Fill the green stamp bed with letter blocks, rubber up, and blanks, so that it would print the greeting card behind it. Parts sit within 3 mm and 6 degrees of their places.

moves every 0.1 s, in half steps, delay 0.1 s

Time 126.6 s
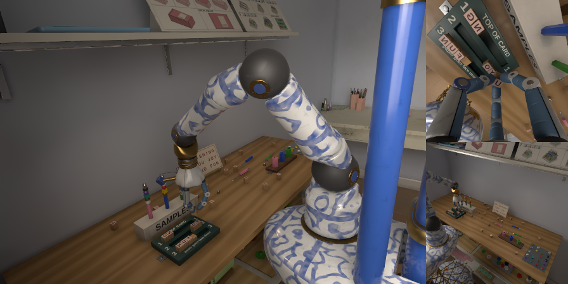C519 R471618433501600502543498590014t500487645i514507646m485507646e521516381

R482532465498544499500
R491530485499522502500
R498520496
R500510500
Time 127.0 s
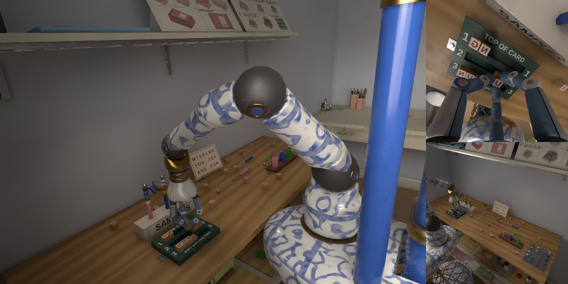C519 R467623427501600501566498575014t500487645i514507646m485507646e517520376

hold
hold
hold
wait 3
R502500501501500498500
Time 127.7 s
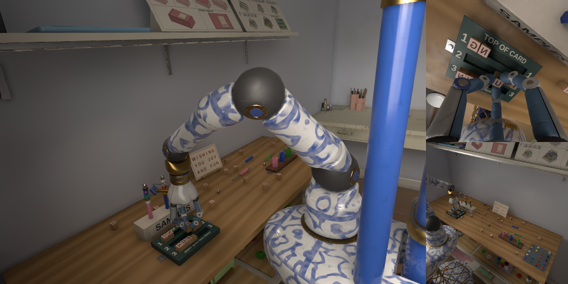C519 R467624427501600501566499575014t500487645i514507646m485507646e517520376

R502502504503500497500
R502506504504500495500
R505508504504500495500
R503508503i488497494
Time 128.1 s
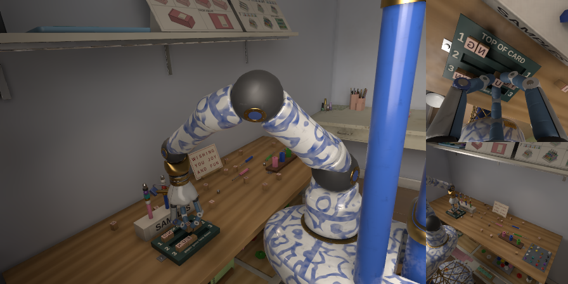C519 R468625428504600503566495575014t500487645i514507646m485507646e516522375

R503510503501500498500m512497495
R502510501
R502510501
R502510501i489497495m511498495
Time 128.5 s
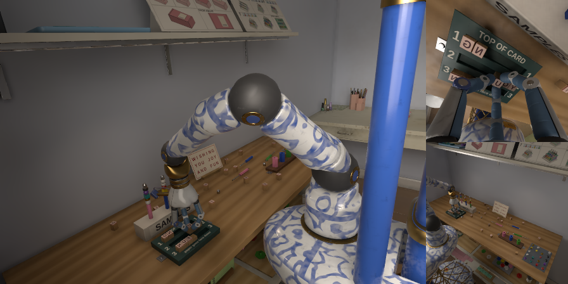C519 R468627428504600504566494575014t500487645i514507646m485507646e515523375

R502510501m512497495
R500506500
hold
hold
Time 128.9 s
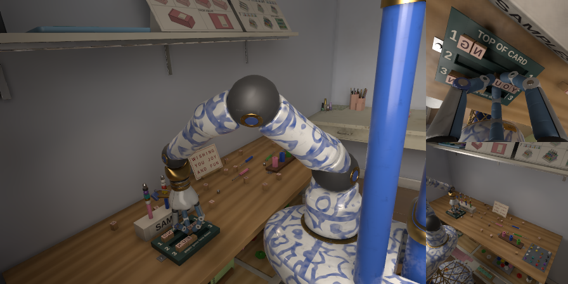C519 R468629428505600504566494575014t500487645i514507646m485507646e515524375

hold
Rt500502499i494499497m506499497
Rt500499500i499500500m501500500
Ri501500500m499500500
Rt500498500i501501500m499501500
Rt500498500i502501500m498501500
